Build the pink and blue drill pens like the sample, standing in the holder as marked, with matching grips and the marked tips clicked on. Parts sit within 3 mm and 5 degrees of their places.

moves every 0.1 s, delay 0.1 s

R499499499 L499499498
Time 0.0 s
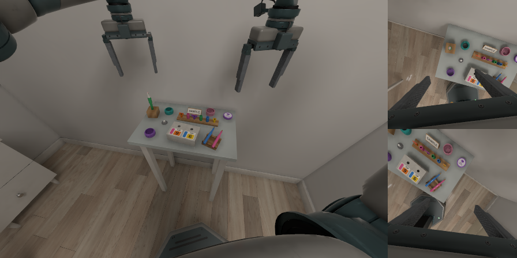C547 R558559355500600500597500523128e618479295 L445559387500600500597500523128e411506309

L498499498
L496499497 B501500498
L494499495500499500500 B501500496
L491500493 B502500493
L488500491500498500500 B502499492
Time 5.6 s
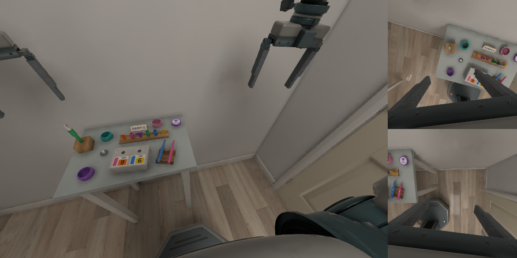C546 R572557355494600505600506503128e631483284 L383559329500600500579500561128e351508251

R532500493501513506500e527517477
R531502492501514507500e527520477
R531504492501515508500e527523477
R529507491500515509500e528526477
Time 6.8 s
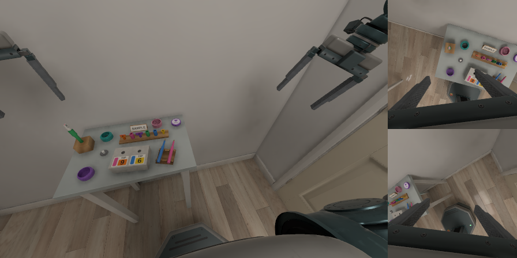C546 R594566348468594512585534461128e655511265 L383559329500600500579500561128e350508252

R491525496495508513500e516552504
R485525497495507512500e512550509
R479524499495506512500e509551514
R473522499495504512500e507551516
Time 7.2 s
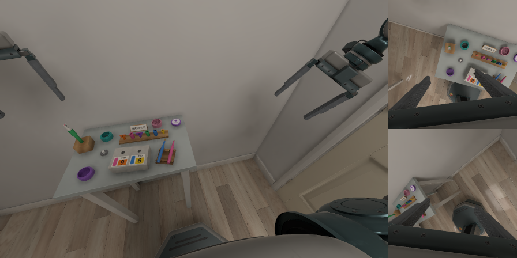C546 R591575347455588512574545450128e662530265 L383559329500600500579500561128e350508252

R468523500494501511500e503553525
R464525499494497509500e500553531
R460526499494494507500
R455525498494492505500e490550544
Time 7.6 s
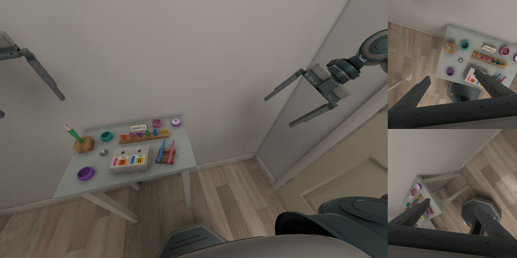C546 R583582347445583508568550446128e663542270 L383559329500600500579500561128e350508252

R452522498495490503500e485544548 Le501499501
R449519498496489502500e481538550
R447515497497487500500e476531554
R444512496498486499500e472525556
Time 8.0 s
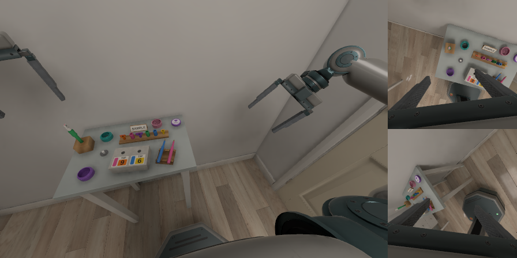C546 R569590347441581498571550450128e659556283 L383559329500600500579500561128e350508251

R446509496499486497500e469518556
R447506495500486496500e466511555
R450504494501487494500e464504554
R452501493502487493500e464498551
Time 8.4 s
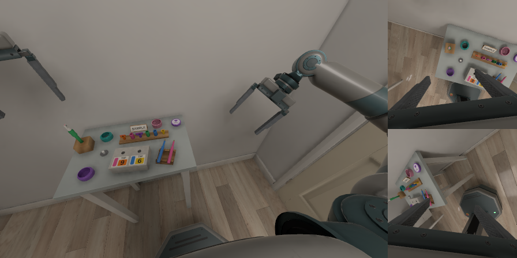C546 R550594346445582486580547462128e647563305 L383559329500600500579500561128e350508251

R456500492503487492500e463492548
R459499493503487491500e462487546
R462498493504488490500e460484544
R466498493505489489500e461480540
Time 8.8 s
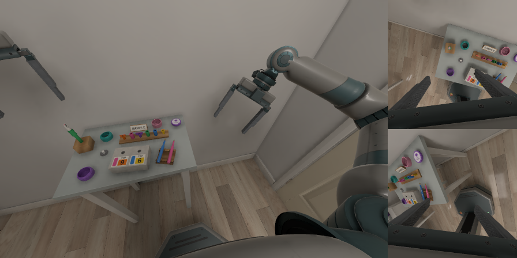C546 R536594344455587481588540475128e636559320 L383559328500600500579500561128e351508251

R469496493506489489500e462476536
R473495494507490489500e461473532
R477495495507491489500e463471528
R480496496507492489500e463471525
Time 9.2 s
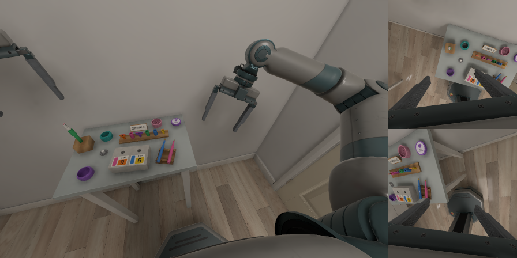C547 R526593342469593482595529488128e624551331 L383558328500600500579500561128e351508251

R483496496507493489500e466470521
R486495497507493489500e468471518
R488494498508494490500e470473515
R490494499507495491500e473474512
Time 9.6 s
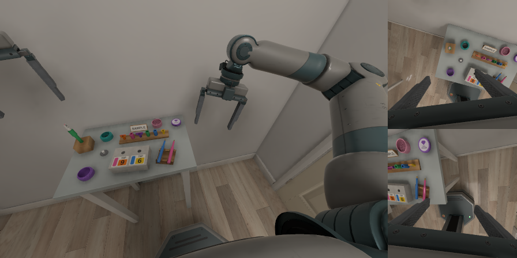C547 R521592342482598487598518498128e614542337 L383559328500600500579500561128e351508251

R492495499507495491500e474477511
R494495500506496492500e477477508
R495495500506497493500e480478506
R496495500505497494500e481482505
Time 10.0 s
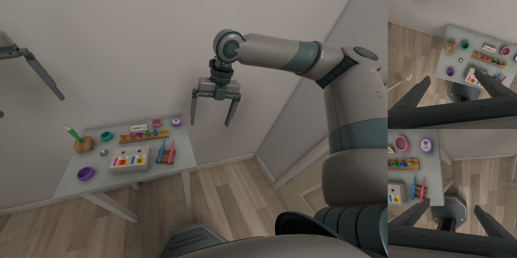C546 R518590342492599494600508504128e606534340 L383559328500600500579500561128e351508251

R498496500505498495500e484486504
R499497500504498495500e487487503
R500497500
R500498500502499498500
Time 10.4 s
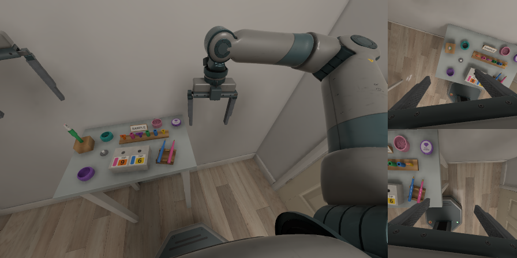C546 R517590342498600498600502506128e603530341 L383559328500600500579500561128e351508251

hold
R501499499
hold
hold
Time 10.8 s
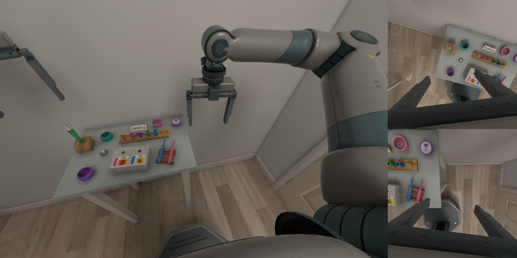C546 R517589342500600500600500507128e601528341 L383559328500600500579500561128e351508251

hold
hold
R501499499
hold
R501499498
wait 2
R501499499
hold
R499500499500500500460 L503500500500501500460
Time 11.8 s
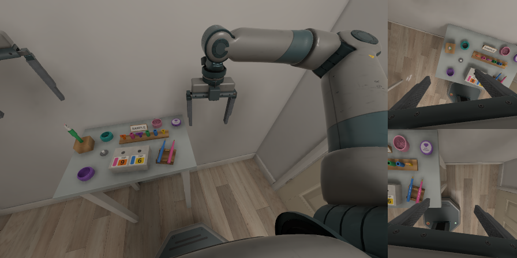C546 R517589342500600500600500507128e602528341 L383559328500600500579500561128e351508251

R490505496500501500460 L510504503500503498460
R478512492500503500460 L520509508500506496460
R464521487500504500460 L532516515499510494460
R453527483500505500462 L541521520499513492460
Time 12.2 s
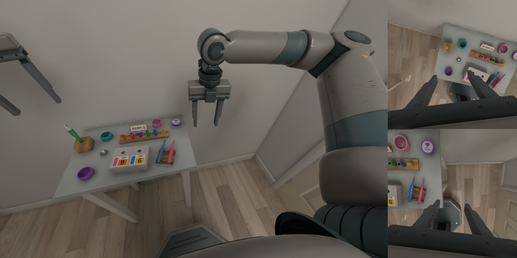C546 R511592340500600500600500505048e596529343 L387561331503600500582497557056e351509254

R446531481501506500500 L548524523499516491476
R444534480501506500500 L552525524499517490500e513510537
R444536480501506500500 L554526524499517489500e515511539
R446539480500506501500 L553525524499517489500e516512539
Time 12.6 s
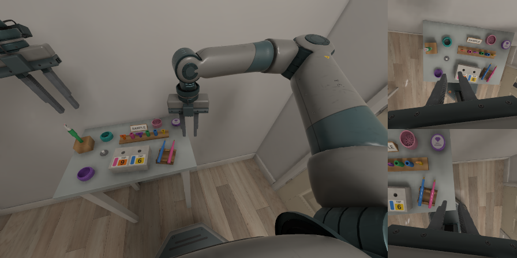C547 R496601335501600500600499499032e582532348 L401568337512599497589491544032e354511262

R452540482500506501500 L549523522500515490500e516513537
R459539484500506501500 L542520519500513491500
R469532488 L533515514500510493500
R478524491500503501500 L523510509500507495500
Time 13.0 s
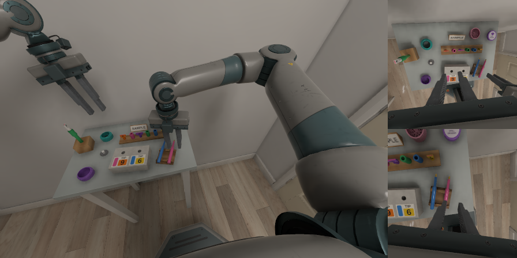C547 R481614330501600500600499492032e564538351 L416576344521597493594481529032e359514273

R488514494 L514505505
R495506497
hold
L502499499
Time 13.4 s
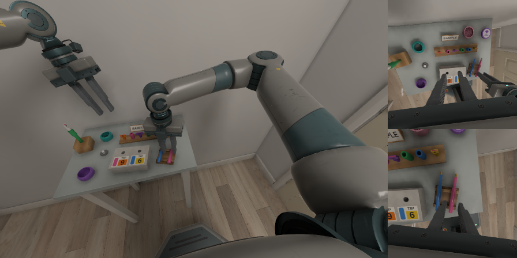C547 R476619329500600500600500491032e557542352 L420578346524597491595478525032e361517278

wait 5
L502498499
hold
hold
L502498499
hold
hold
R501501499
R501508499e498502500
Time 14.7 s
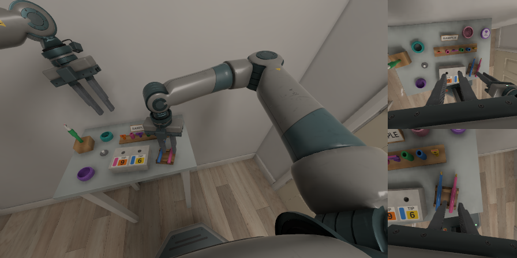C547 R476619329500600500600500491032e557542352 L420578346524597492594478525032e361516278

R500515499e496507500
R500521499501499500500
R500523499
R501521499
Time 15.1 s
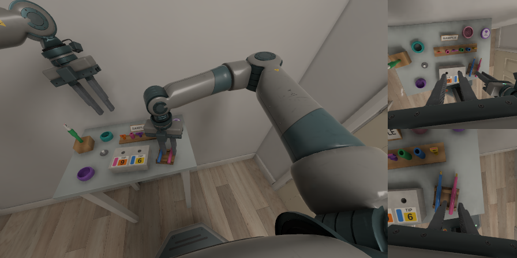C547 R476622329500600500600500491032e556543352 L420577346524597492594478525032e361516278

R501518499
R501511499
hold
hold
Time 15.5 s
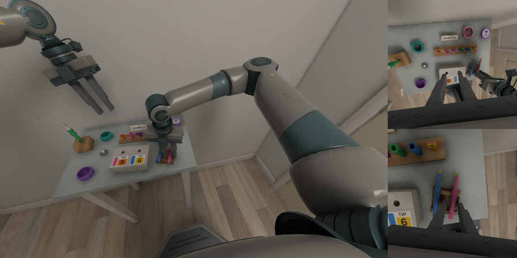C547 R476628328500600501600500492032e556547352 L420577346524597492594478525032e361516278

hold
R501499500500500500468
hold
hold
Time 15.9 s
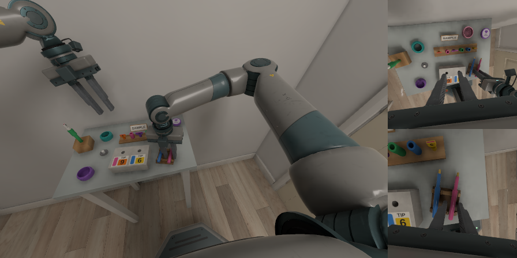C547 R476629328500600501600500492015e556547352 L420577346524597492594478525032e362516278

R501499499
R501497499
R501487500 L503499499500501499500
R500475501501500501500 L505500500
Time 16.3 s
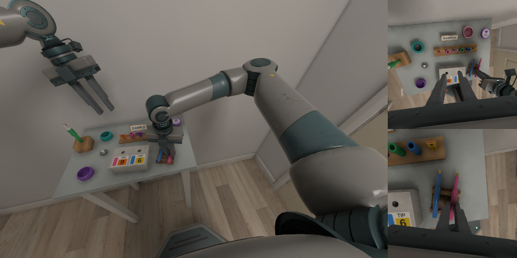C547 R476628328500600501600500492012e556547352 L421577346524597492594478524032e362516278

R497471504504496503500 L507500501499500498500
R494474507507491505500 L509500502499500498500
R492481511511486507500 L510500503499500497500
R491487512513483509500 L511501504499500497500
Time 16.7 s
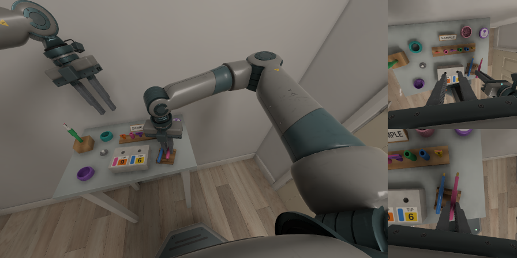C547 R474620331496600506600504499012e557542352 L423577347527596490594476524032e362517279

R490489513514482510500 L512501504499500497500
R489491513515481510500 L513502504499500497500e506502510
R489491514515482510500 L514502504499500496500e506502510
R488492514515482510500 L515502505499500496500
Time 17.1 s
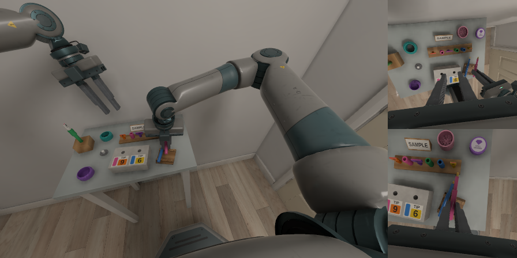C547 R471618335483596520597513520012e561541352 L426579348530595489593473525032e363518281

R488491513515482510500 L515502505499500495500
R488491513515481510500 L516502506499500495500
R488491513515481510500 L517502506498500495500
R487491512515481510500 L517502506498500495500
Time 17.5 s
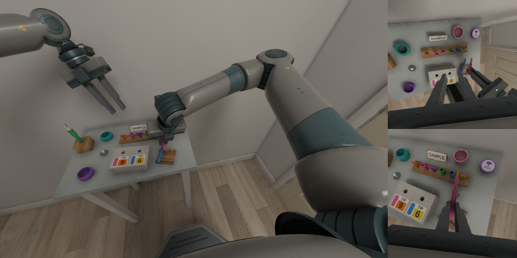C547 R467616339470591529590517539012e564541352 L430580350535593488592469525032e365519283

R488490512515482510500e520506499 L517502506499500495500
R488490511515482510500 L516502505499500496500
R488490511515482510500 L515501505499500496500
R488490511514481510500 L514501504499500496500
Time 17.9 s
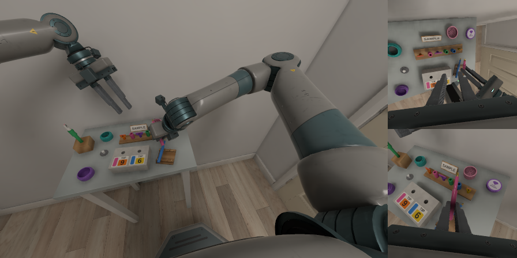C547 R463613343454581536578518560012e570543351 L435581352539591486590465525032e366522287

R488490511515481510500 L513501505499500496500
R488490511515481510500 L512502504499500496500
R488489510515482510500 L511501503499500497500
R488489509515482510500 L510501503499500497500
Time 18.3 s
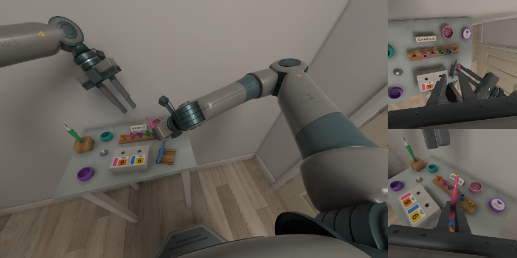C547 R459610347438570537562514577012e578547351 L439581354543589485589462526032e368524289

R488489509514482510500 L508500502
R488489509514482509500 L507500502499500498500
R490490508513484508500e518509496 L506500501500500498500
R492492506511486507500e514507497 L506500501500500498500
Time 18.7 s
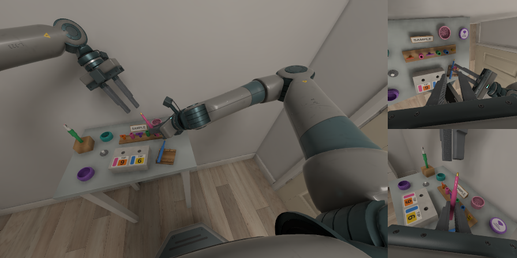C547 R454606351424556532542505590012e586552349 L442582355546588484588459526032e369525291

R495494504508490506500e511506497 L505500501e504500504
R496496502505494504500e507504499
R498497500503497502500e502503499
hold
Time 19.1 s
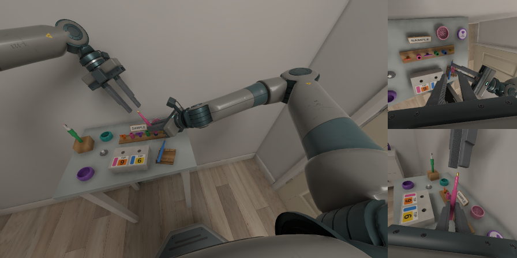C547 R453605352418550529534501594012e589553348 L443581355547587484587458526032e370525291

L501499499
hold
hold
hold
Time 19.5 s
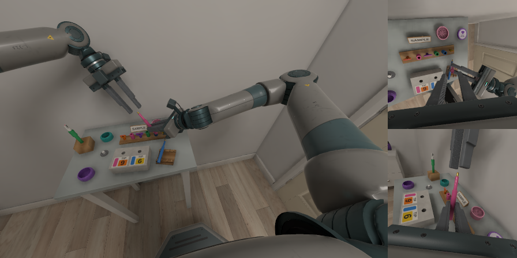C547 R453606352418550529534500594012e589555348 L443583355547587484587458526032e370525291

L506509497499500500500
L512519495
L516527493
L517529493
L516528494
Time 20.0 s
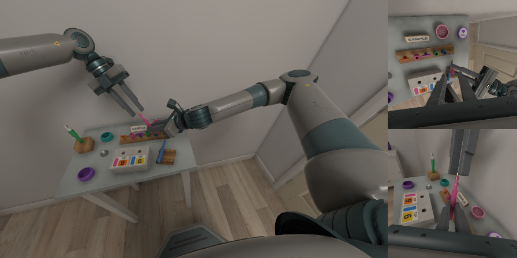C547 R453606352418550529534500594012e589555348 L446587354547587483587459527032e370527293

L516528493
L515525494
L513521495
L508514496
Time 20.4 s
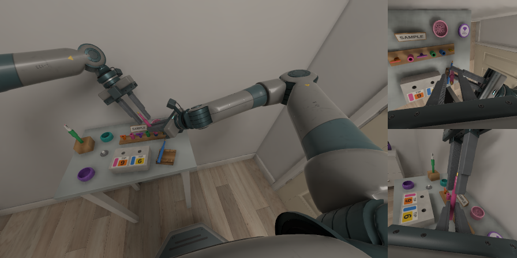C547 R453606352418550529534500594012e589555348 L451598352546587483587459527032e370533295

hold
hold
hold
L500499499500500500468
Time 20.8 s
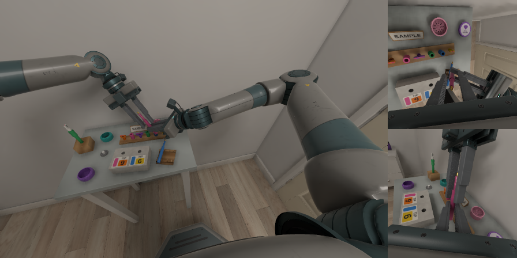C547 R453606352418550529534500594012e589555348 L452600352547587483587459527032e370534295

hold
hold
L501499499
R501499499500499500520
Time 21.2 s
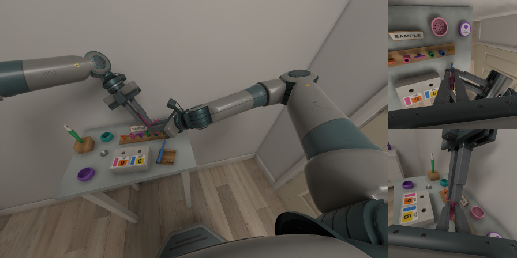C547 R453606352418550529534500594012e589555348 L452600352547587483587459527012e370534295

hold
hold
hold
R502498498
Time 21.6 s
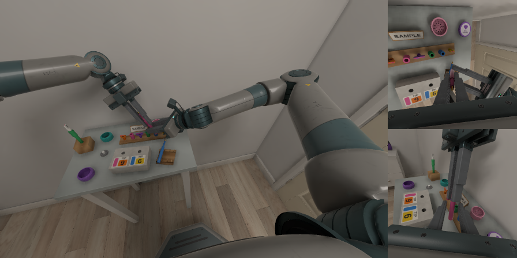C547 R453606352418550529533500594032e589554348 L452600352547587483587459527012e370534295

R510493495
R519489491500501500500
R522490489496505498500 L497499496501500501500
R519495488492510495500 L494500493502500503500
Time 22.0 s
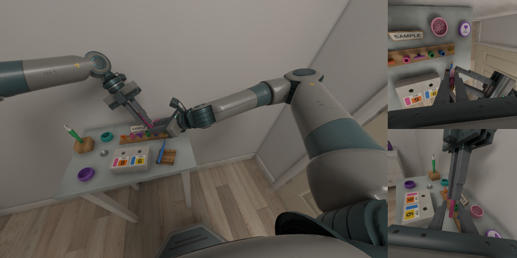C547 R457604350419550529534501594032e593553347 L452600352547587483587459527012e370534295

R512501489489514493500 L489500490502500506500e497489493
R507505490487517491500 L486501487502500507500
R505508491486518490500e470482508 L483501485503500509500
R504508491485519490500 L481501482503500510500
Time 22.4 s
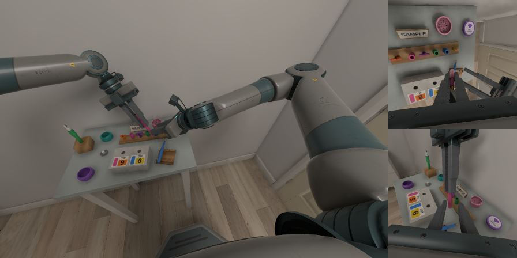C547 R460604347428561535550510586032e588548348 L448600348541590485590464526012e368529292

R504509490486519490500 L479501481504500511500
R504510490486519490500 L477502479504500512500
R504510490486518490500 L477501479504500512500
R504511490485518490500 L477501478504500513500
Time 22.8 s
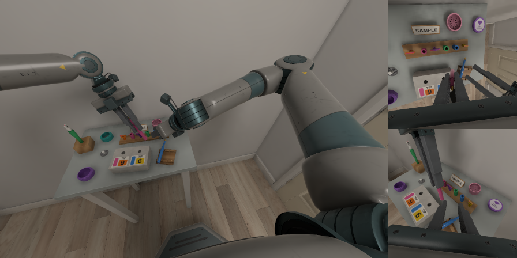C547 R461607345441572537566516574032e580545350 L442602343531595489593473525012e366526288

R504510489485518490500e466487502 L477501479504500513500
R504509488485519490500e468488502 L477501479504500513500
R504509488486519490500e468488501 L477501479504500512500
R504509488486519490500 L478500480504500511500
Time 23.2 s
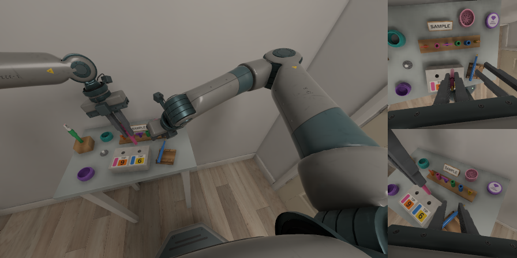C547 R462611341459585534582519553032e567539351 L434602336516599495596486524012e363520282

R504509488486518490500 L480501481503501510500e497488489
R504509487485518490500 L483500484503500510500
R504509487485518490500 L486500486502500508500
R504509487485519491500 L489499489502500507500
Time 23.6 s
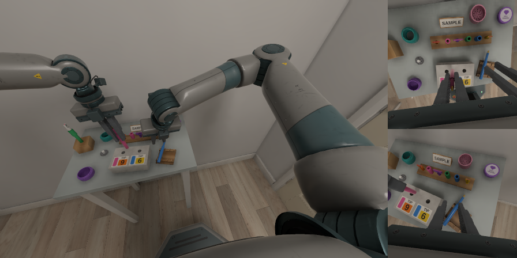C547 R463614338473592528592517535032e560538352 L428602332506600498597494523012e362517279

R504508487485519491500 L492500491502500505500
R503508486486518491500 L494500494
R503507486486518490500 L497499496501500502500
R503507486486517491500
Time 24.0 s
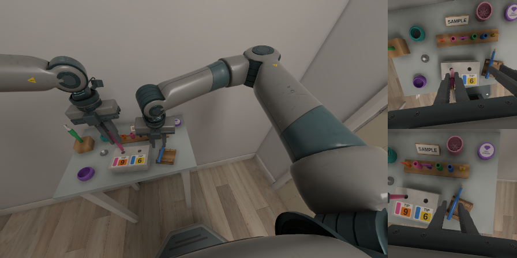C547 R464617334487598516599511513032e553539351 L425602329501600500597499523012e361515276

R503506488487516492500
R503505490489514493500
R503503492493510495500
R502502495495506497500
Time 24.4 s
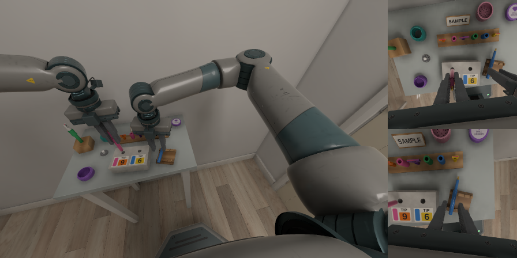C547 R465619330499600503600502494032e547541351 L425602329500600500597500523012e361515276

hold
R501500498
R501499499500501500500
R501499499
